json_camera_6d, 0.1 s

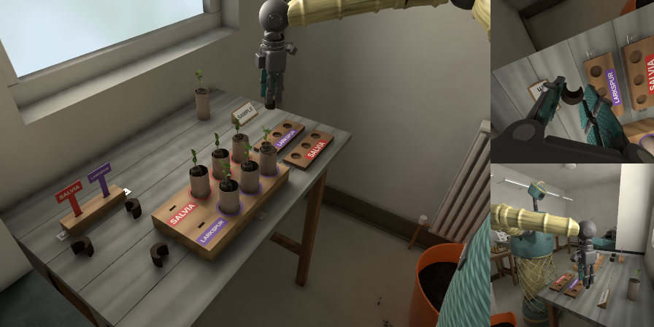R 80 -216 1060, 0 78 62, 29 59 -75, 37. Camera 1451, 0 -78 -62
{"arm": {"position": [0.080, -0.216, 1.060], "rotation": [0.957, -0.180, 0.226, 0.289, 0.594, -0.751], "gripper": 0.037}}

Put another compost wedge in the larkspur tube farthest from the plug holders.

{"arm": {"position": [0.075, -0.230, 1.024], "rotation": [0.896, -0.275, 0.348, 0.443, 0.555, -0.703], "gripper": 0.035}}
